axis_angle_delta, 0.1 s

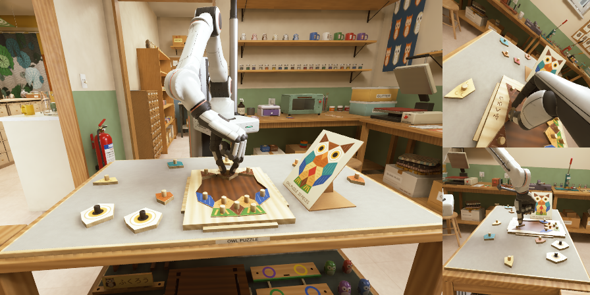R 570 -251 871, 0 -2 -100, 57 82 -1, 0, tips 21 50 176, 23 80 178, 9 63 92, -14 60 82, -31 58 74. Base. Camera 1107 -564 1119, -85 45 -27, 48 88 -1

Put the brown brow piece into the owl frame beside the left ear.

position: 0.0 0.0 -0.1; gripper: 0.0; thumb: 0.0 -0.1 0.0; index: 0.0 0.0 0.0; middle: 0.0 0.0 0.0; ring: 0.0 0.0 0.0; little: 0.1 -0.1 0.1
base: 0.0 0.0 0.0
